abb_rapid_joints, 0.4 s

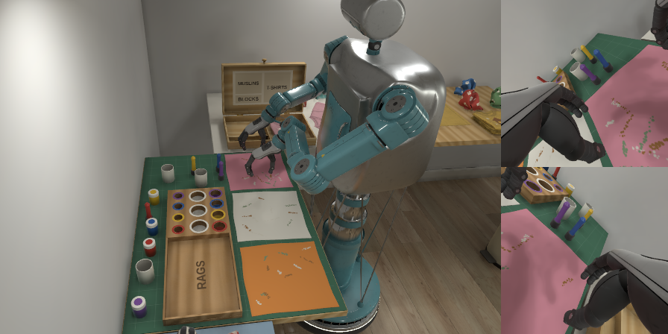R joints -18 46 -10 127 13 -58 39, 343 -307 814, 0 0 -100, 100 -1 0, 60, tips 15 10 124, 21 84 125, 4 85 125. L joints 51 -4 -93 95 8 -98 94, 348 -102 833, 0 1 -100, -100 1 0, 60, tips 15 -10 124, 21 -84 125, 4 -84 125. Torso joints 345. Base. Camera 611 1032 1696, -15 -79 -59, -99 16 4
T_ROB_R: MoveAbsJ [-18.3,46.2,-9.9,127.3,13.1,-58.2,39.3], vmax, fine, tool0;
T_ROB_R: g_MoveTo 59.9;
T_ROB_R: Set_thumb [14.7,9.6,124.4];
T_ROB_R: Set_index [21.1,84.3,125.2];
T_ROB_R: Set_middle [4.2,84.5,125.1];
T_ROB_L: MoveAbsJ [50.6,-3.8,-93.5,94.6,8.3,-97.9,94.2], vmax, fine, tool0;
T_ROB_L: g_MoveTo 59.9;
T_ROB_L: Set_thumb [14.8,-9.5,124.2];
T_ROB_L: Set_index [21.0,-84.4,125.2];
T_ROB_L: Set_middle [4.2,-84.5,125.1];
Set_torso [345.3];
Set_base [0.0,0.0,0.0];

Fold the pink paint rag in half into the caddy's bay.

T_ROB_R: MoveAbsJ [-18.1,44.0,-11.8,122.8,10.8,-54.4,38.6], vmax, fine, tool0;
T_ROB_R: g_MoveTo 59.7;
T_ROB_R: Set_thumb [14.7,9.3,124.2];
T_ROB_R: Set_index [21.1,84.4,125.2];
T_ROB_R: Set_middle [4.1,84.4,124.8];
T_ROB_L: MoveAbsJ [43.8,-4.7,-92.6,87.1,1.5,-91.6,92.2], vmax, fine, tool0;
T_ROB_L: g_MoveTo 59.7;
T_ROB_L: Set_thumb [14.9,-9.3,124.2];
T_ROB_L: Set_index [21.0,-84.4,125.1];
T_ROB_L: Set_middle [4.2,-84.3,124.8];
